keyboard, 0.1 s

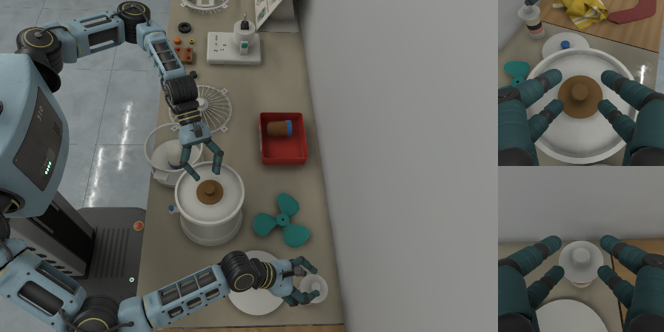R 213 924 183, 83 56 1, 1 0 -100, 37, tips 19 -27 131, 19 27 131, -19 26 131, -19 -27 131. L -59 842 449, 30 60 -74, -93 0 -37, 38, tips 18 27 131, 19 -27 131, -19 -27 131, -19 27 131. Base. Camera 1100, 6 87 49, 100 -7 0

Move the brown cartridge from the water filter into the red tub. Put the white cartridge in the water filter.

R> d9 f9 L> d3 f9 s7 x1
